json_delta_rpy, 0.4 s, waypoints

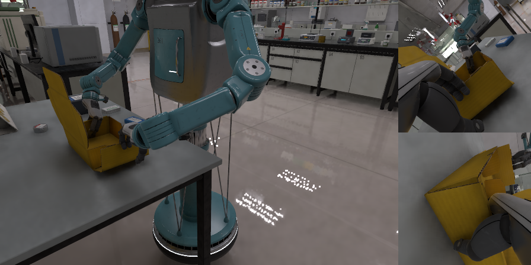R 432 -135 820, 48 0 -88, 0 100 0, 3, tips 12 38 123, 19 56 124, 3 57 124. L 428 239 889, 0 -44 -90, 0 90 -44, 46, tips 15 -16 124, 21 -78 125, 4 -77 125. Base. Camera 720 873 1247, -60 -69 -41, -75 66 -1

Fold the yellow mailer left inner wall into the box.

{"right": {"position": {"x": -0.7, "y": -0.6, "z": -5.0}, "rotation": {"roll": -0.1, "pitch": 0.5, "yaw": 0.0}, "grip": 0.00, "thumb": {"thumb_x": 5.1, "thumb_y": 26.1, "thumb_z": -12.0}, "index": {"index_x": 0.3, "index_y": -16.7, "index_z": -7.7}, "middle": {"middle_x": 0.7, "middle_y": -6.8, "middle_z": -2.8}}, "left": {"position": {"x": 0.0, "y": -62.6, "z": 28.5}, "rotation": {"roll": 6.9, "pitch": 0.0, "yaw": 0.0}, "grip": 0.49, "thumb": {"thumb_x": 0.1, "thumb_y": 0.2, "thumb_z": 0.0}, "index": {"index_x": 0.0, "index_y": 0.2, "index_z": 0.0}, "middle": {"middle_x": 0.1, "middle_y": -1.6, "middle_z": 1.2}}, "base": {"forward": -0.1, "left": -0.2, "turn_left": 0.0}}
